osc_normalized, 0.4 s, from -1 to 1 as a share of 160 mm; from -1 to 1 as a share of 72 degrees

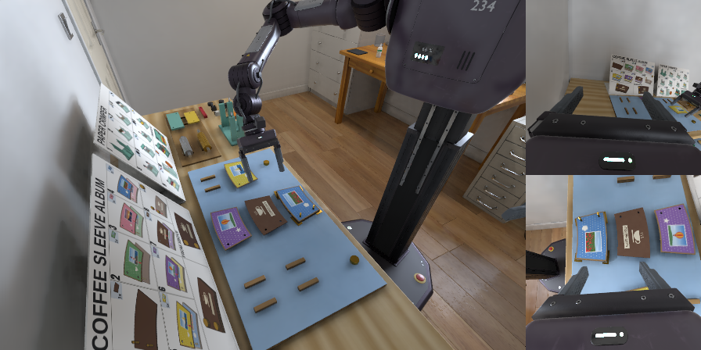R 426 -259 78, 14 54 -83, 97 -26 0, 94. L 402 293 271, 86 -51 -7, -49 -86 14, 110. Base. Camera 803 205 571, -47 -60 -64, -77 64 -3

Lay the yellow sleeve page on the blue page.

[0.119, -0.527, -0.030, -0.024, 0.008, -0.007, -0.71, 0.000, 0.000, 0.000, 0.000, 0.000, 0.000, -1.00, 0.000, 0.000, 0.000]
